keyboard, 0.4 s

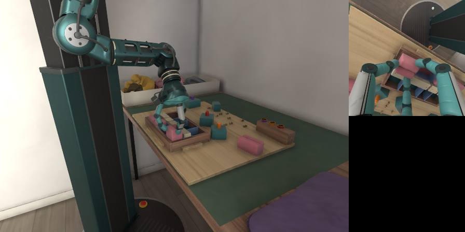R -6 288 612, 0 100 0, -45 0 90, 43, tips 0 -29 152, 27 15 152, -27 15 152. Base. Camera 374, -1 37 93, 100 2 0

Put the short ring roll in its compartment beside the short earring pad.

> f9 x15
